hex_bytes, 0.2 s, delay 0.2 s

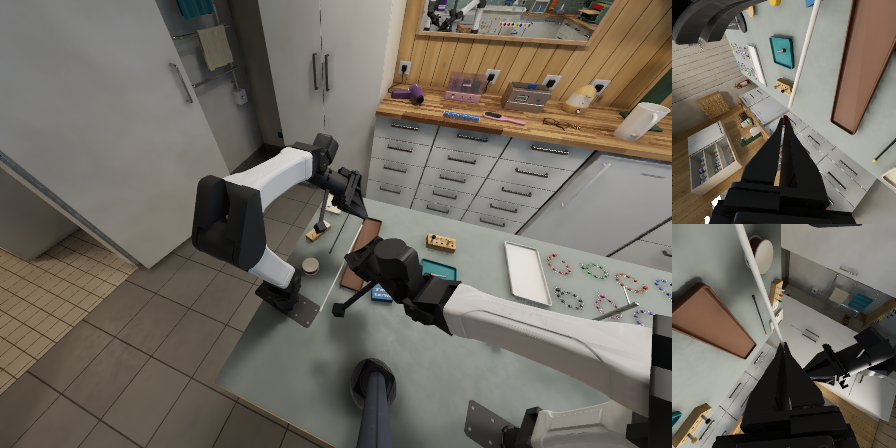R 31 499 318, -37 40 84, -66 -75 7, 2. L 76 457 429, 84 54 -5, -44 73 53, 5. Camera 643, 0 75 66, 100 0 0

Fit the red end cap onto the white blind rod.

8027FA7FF8018037D2FFF8258077FA7FE822813FF8
